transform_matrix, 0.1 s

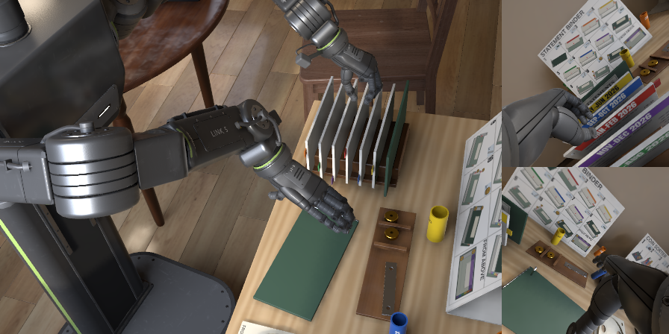R 503 80 147, 0 0 -100, 100 0 0, 81, tips 12 -31 89, 18 110 89, 3 111 91, -11 111 88, -26 104 71. L 477 395 140, 5 1 -100, -99 -14 -5, 13, tips 13 -27 105, 20 -53 105, 5 -52 105, -8 -34 56, -18 -33 50. Base. Camera 778 -466 915, -39 57 -72, 88 46 -12
right matrix: 0.004 1.000 0.002 0.503 1.000 -0.004 0.001 0.080 0.001 0.002 -1.000 0.147; gripper: 0.081; thumb: 0.012 -0.031 0.089; index: 0.018 0.110 0.089; middle: 0.003 0.111 0.091; ring: -0.011 0.111 0.088; little: -0.026 0.104 0.071
left matrix: 0.140 -0.989 0.053 0.477 -0.990 -0.140 0.005 0.395 0.002 -0.053 -0.999 0.140; gripper: 0.013; thumb: 0.013 -0.027 0.105; index: 0.020 -0.053 0.105; middle: 0.005 -0.052 0.105; ring: -0.008 -0.034 0.056; little: -0.018 -0.033 0.050
base: 0.000 0.000 0.000

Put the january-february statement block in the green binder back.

right matrix: 0.004 1.000 0.002 0.503 1.000 -0.004 0.000 0.080 0.000 0.002 -1.000 0.147; index: 0.018 0.110 0.090; little: -0.026 0.105 0.070
left matrix: 0.131 -0.990 0.050 0.475 -0.991 -0.131 0.012 0.395 -0.006 -0.051 -0.999 0.123; little: -0.017 -0.033 0.050
